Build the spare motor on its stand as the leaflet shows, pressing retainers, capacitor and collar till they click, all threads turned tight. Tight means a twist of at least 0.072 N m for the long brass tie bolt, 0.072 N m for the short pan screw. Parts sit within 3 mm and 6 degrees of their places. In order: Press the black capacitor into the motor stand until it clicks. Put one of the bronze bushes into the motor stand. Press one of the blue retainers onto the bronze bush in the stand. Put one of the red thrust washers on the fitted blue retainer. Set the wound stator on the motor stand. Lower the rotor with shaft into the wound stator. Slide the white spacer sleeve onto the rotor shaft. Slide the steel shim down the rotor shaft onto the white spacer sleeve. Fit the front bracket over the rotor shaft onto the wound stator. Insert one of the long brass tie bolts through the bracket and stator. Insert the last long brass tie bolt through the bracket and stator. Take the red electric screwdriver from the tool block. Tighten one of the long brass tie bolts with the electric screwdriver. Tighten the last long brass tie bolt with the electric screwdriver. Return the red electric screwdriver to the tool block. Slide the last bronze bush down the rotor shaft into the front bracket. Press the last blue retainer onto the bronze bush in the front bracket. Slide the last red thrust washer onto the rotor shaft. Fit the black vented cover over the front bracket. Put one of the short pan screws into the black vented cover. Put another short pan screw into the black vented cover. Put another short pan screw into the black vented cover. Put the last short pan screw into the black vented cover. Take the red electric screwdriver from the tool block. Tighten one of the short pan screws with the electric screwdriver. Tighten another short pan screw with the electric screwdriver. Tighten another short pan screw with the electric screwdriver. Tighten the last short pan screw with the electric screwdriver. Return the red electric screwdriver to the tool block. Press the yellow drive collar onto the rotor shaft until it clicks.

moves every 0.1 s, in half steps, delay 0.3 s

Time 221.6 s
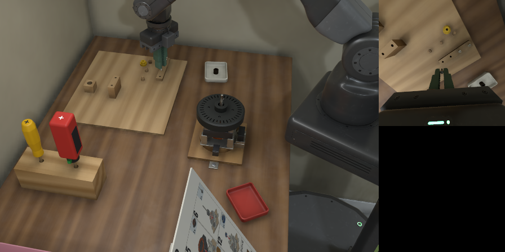C544 R480685506500600500563500578009e530554475

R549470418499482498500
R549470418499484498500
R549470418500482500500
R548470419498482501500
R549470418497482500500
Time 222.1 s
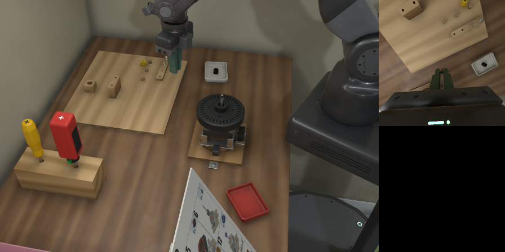C544 R493675484500600501549500587008e543542461

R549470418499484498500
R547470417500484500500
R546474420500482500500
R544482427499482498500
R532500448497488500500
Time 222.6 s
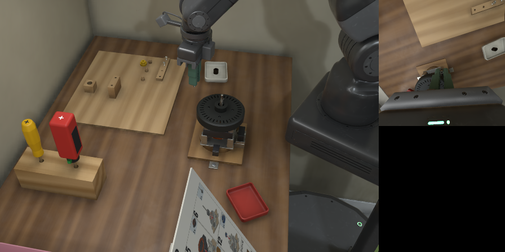C544 R505667461500600501534499594008e559534450

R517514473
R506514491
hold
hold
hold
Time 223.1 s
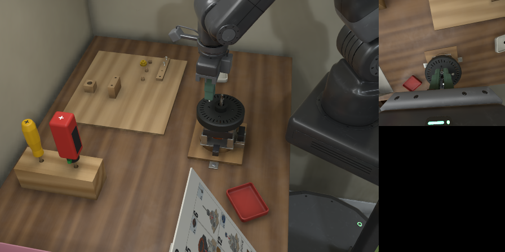C544 R512667449500600500526500597008e564532445

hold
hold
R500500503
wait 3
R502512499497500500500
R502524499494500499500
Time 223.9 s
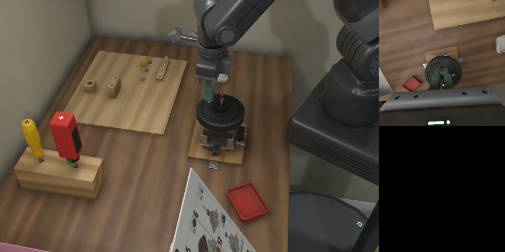C544 R512668449500600500526500597008e564532445

R501520502
R501510502
R503508500
R503506500
hold
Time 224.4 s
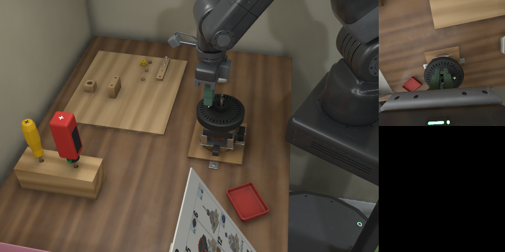C544 R512672449500600497526502597008e560534445

R501500502
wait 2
R502504499
R502508499
R501508502
R501508502500500500510
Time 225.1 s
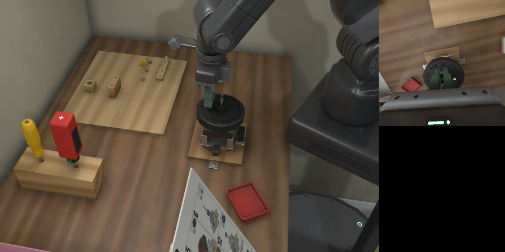C544 R512673449500600497526502597008e558534444

R501506502500500500507
hold
hold
R501494502
R498472511
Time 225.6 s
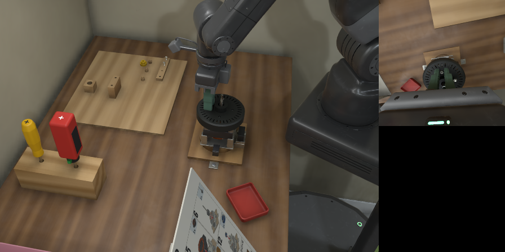C544 R512675449500600497526502597018e556535444

R491456526500498500503
R480474554500490500500
R468502579500482500500
R464522590500482500500
R462528591503484500500
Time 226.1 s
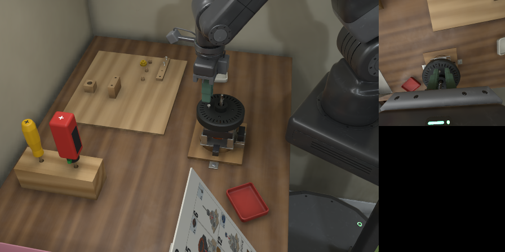C544 R510669455500600497522502597018e560533448

R464532590503484500500
R464532590501482502500
R464532590501482502500
R464532590503484500500
R465532589503484500500
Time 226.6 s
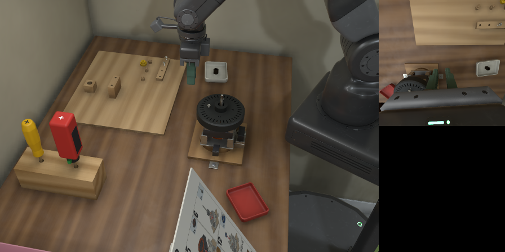C544 R499677480501600498506502600018e545541460

R465530589501484502500
R463530588502484503500
R463530588504482502500
R464530587503480500500
R467530585501478502500
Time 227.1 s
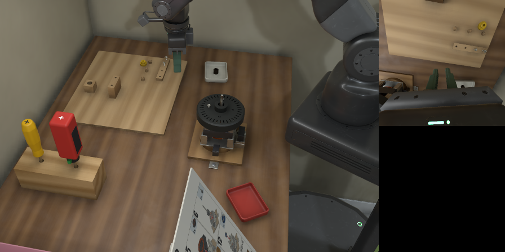C544 R489685505500600499490501599018e533552475

R472526571501486502500
R480518551
R490508527
hold
hold
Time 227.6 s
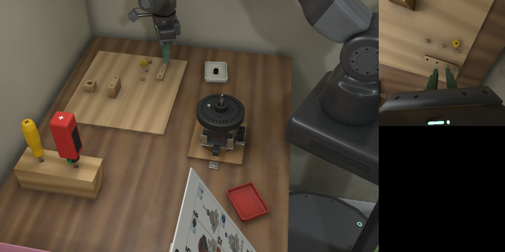C544 R480693525500600499476501597018e526563488

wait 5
R502498499
hold
hold
R502512499500490500497
R502524499500482500497
R502524499500486500500
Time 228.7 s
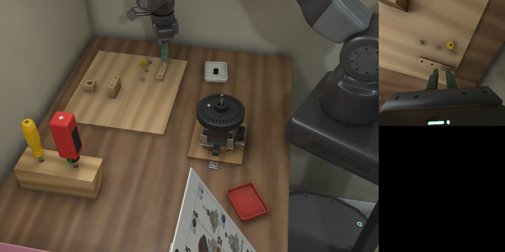C544 R480693526500600500476500597018e526564488

R502516499
R502510499
R503502500
hold
R502498499500500500492
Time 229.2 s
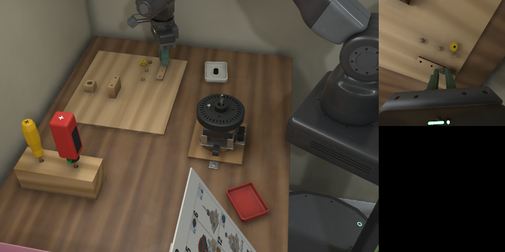C544 R480699526500600500467500595015e523567489

hold
hold
R503498500
hold
hold
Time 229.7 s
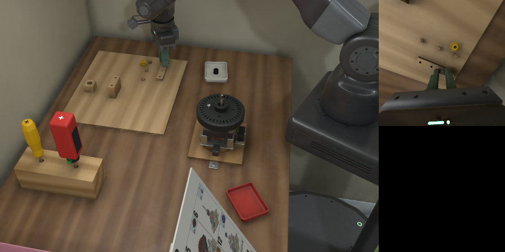C544 R480699526500600500468500595015e523567489

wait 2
R502466499
R504434492
R513418473500496500500
R524420451500490500500
R535434428500478500500
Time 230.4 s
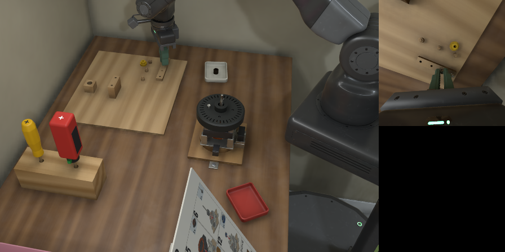C544 R480694526500600500468500595008e527562487

R540452412500470500500
R543464405500468500500
R544466404500470500500
R546464406499472498500
R546464406499472498500
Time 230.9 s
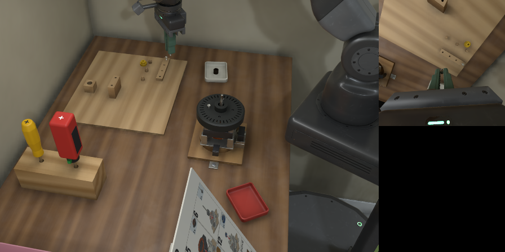C544 R488677508500600500451500587008e540546473

R544464404500472500500
R543464405498470501500
R546464406497470500500
R546466406499472498500
R543466405500472500500
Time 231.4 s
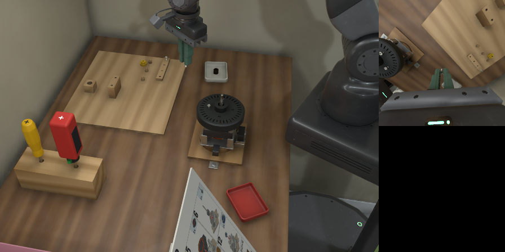C544 R500667482500600501429499570008e555535458

R543464405500472500500
R544466404499468498500
R542476408497466500500
R535512426497476500500
R526548444499488498500
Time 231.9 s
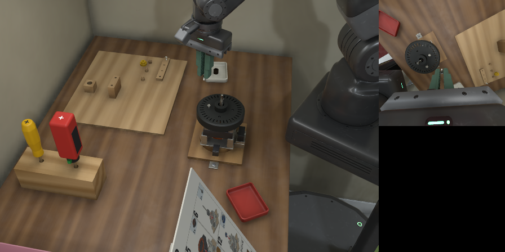C544 R512658456500600501412499548008e574528448

R512558469499496498500
R503548490
R501526502
R501508502
hold
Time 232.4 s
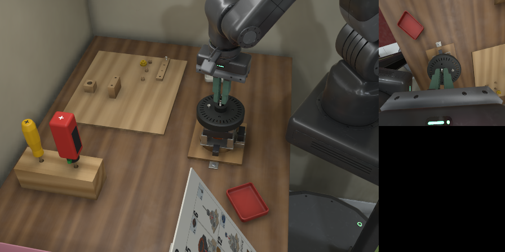C544 R518665440500600501406500534008e569530442

hold
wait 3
R501500504
hold
hold
hold
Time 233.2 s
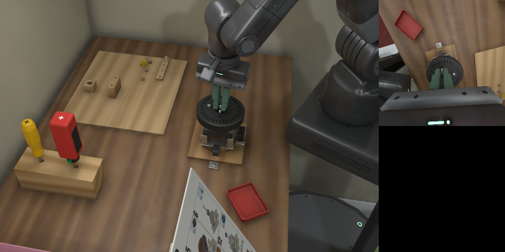C544 R518667440500600500406500534008e568531442

R502512499
R502522499
R503520500
R503512500
R501508502
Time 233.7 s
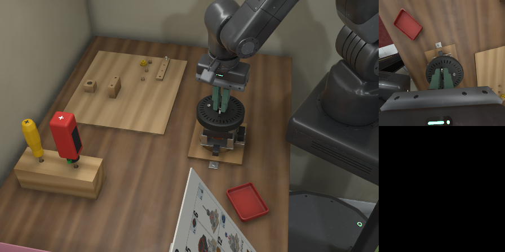C544 R518670440500600500406500534008e565532441

R501506502
hold
hold
hold
R501504502
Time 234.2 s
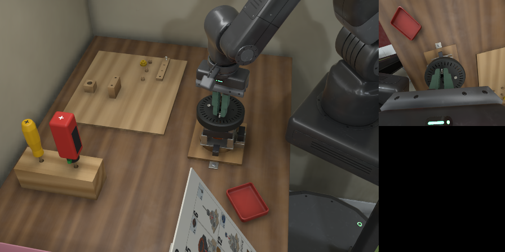C544 R519673440500600500406500534008e563533440

R501508502
R501510502
R501508502500500500507
hold
hold
hold
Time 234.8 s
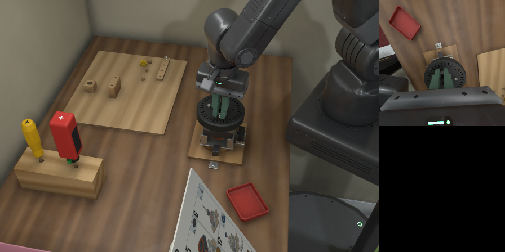C544 R518674440500600500406500534008e561534439

hold
hold
R503494500
R503468500
R501438504500500500506
R494422522
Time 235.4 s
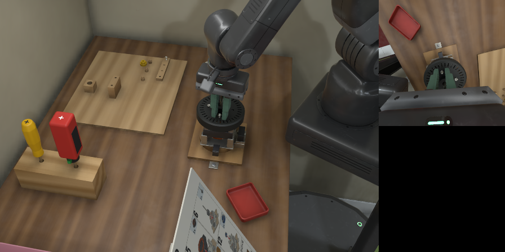C544 R519675441500600500406500534015e561534439

R484428543500506500500
R473468569500520500500
R464512587500530500500
R460534595500532500500
R461538597500530500500
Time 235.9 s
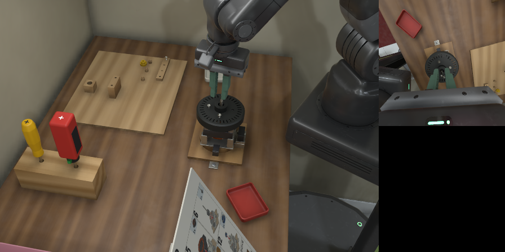C544 R516658447500600500407500538021e574529447

R464538597502528499500
R463538596503528500500
R463538596501528502500
R463538596501528502500
R464538597503526500500
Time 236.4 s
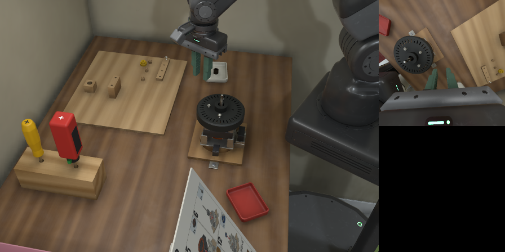C544 R505667473501600499422501562021e556535457

R463538596503526500500
R464538594501528502500
R464538594500528500500
R464538594500528500500
R464538594501528502500
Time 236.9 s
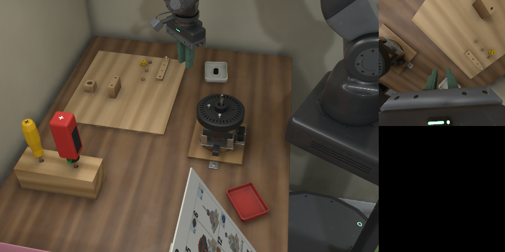C544 R495677499500600500440500580021e540545472

R465536592503532500500
R466534586503534500500
R473534569501522502500
R482532550501508502500
R491518526
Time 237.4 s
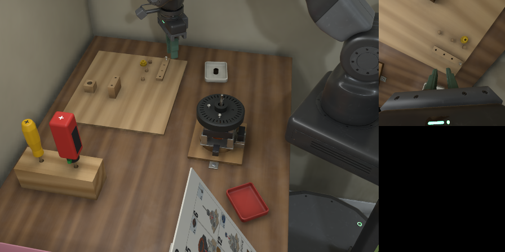C544 R485688525501600500466501594021e529560488

hold
hold
hold
hold
hold
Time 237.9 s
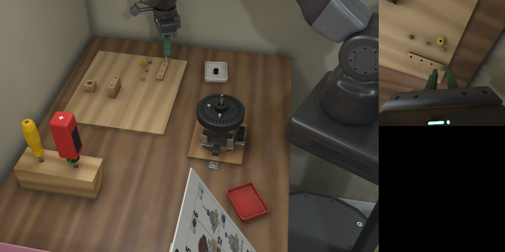C544 R481693534500600500472500596021e527565492

hold
R502498496
hold
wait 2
R501512502500510500500
R501524502500518500500
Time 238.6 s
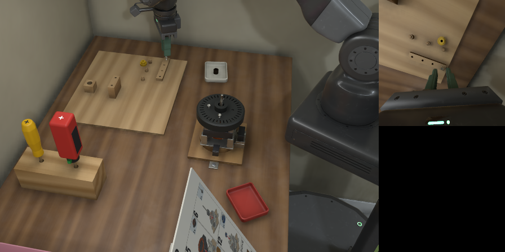C544 R481693533500600500472500596021e527565492

R500524500500512500500
R502518499500504500500
hold
hold
R502500499500500500486
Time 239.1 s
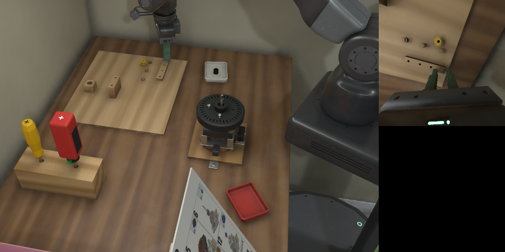C544 R481698534500600500480500598021e524568493

R502500499
hold
hold
hold
hold
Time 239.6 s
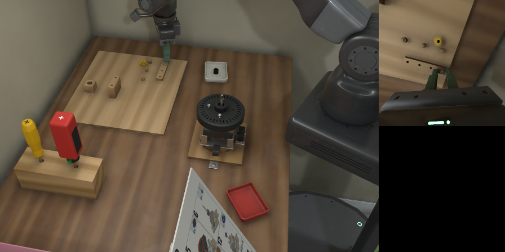C544 R481699533500600500480500598008e524568493

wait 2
R503468498
R505436494
R516420474500502500500
R527422449500504500500
R539440428500506500500
R547460415500508500500
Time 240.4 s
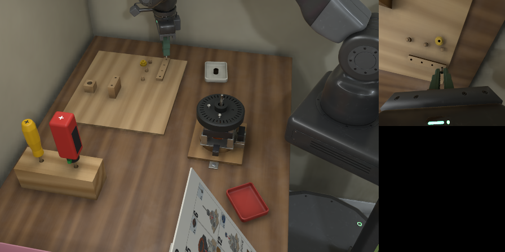C544 R482690532500600500481500598008e529560490

R548470409500510500500
R550470408500510500500
R552470408499508498500
R551470409497508500500
R550472408498508501500
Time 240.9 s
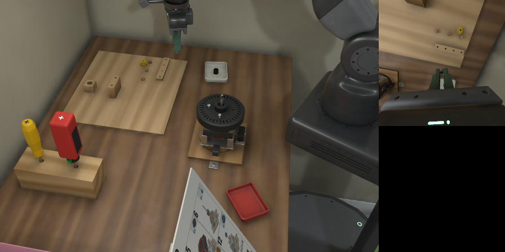C544 R493677511500600501488499599008e542545474

R550472408500508500500
R551472407499508498500
R550470408497510500500
R551470409498510501500
R551472409500508500500
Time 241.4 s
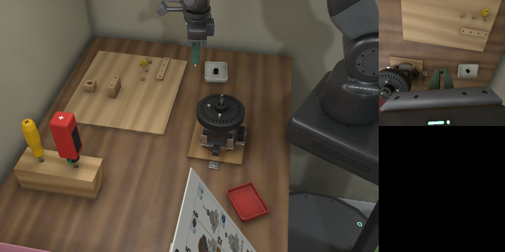C544 R506669485500600501496499600008e557534460

R550472408499508498500
R548474409497508500500
R546494413497508500500
R541516424499508498500
R525532453
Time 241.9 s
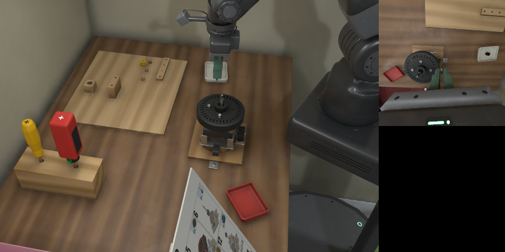C544 R520661460500600501504499600008e576528450

R509538481
R500524497
R500508500
hold
hold
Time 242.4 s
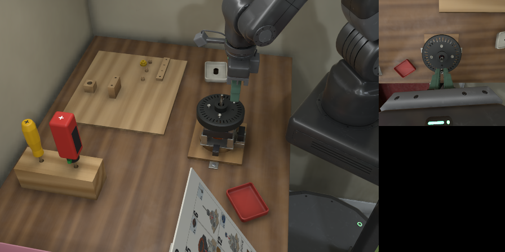C544 R527667446500600501508499600008e574529445

hold
hold
R500500503
hold
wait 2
R502512503
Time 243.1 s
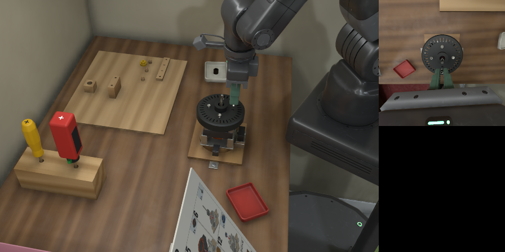C544 R527668447500600500508500600008e573529445

R502524503
R501522502
R500512500
R503506500
R503506500
hold
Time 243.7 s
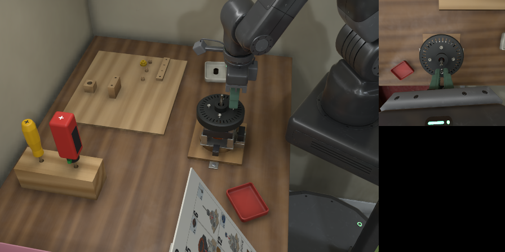C544 R527672447500600500508500600008e568530443

hold
hold
R501504502
R501508502
R500510500
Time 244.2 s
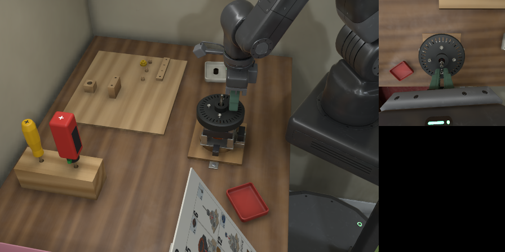C544 R527673447500600500508500600008e567531443

R500508500500500500507
hold
hold
R501502502
R501496502
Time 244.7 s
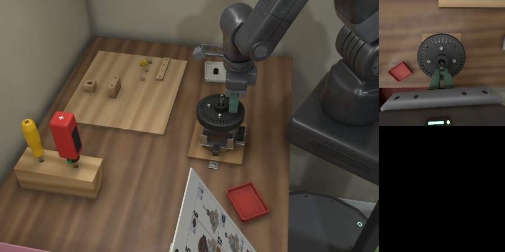C544 R527675447500600500508500600015e565532442

R501470502
R500440500
R489418495
R473414490500500500540
R445434478500502500540
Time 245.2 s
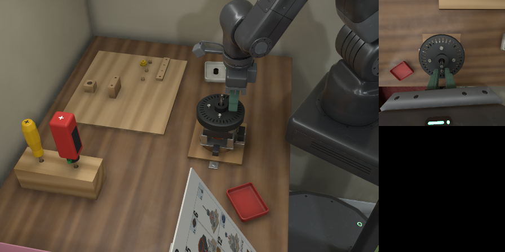C544 R527668447500600500508500600015e572529445

R421460468500504500540
R408476465500504500540
R406484464500502500530
R407486463500502500500
R407486463498504501500
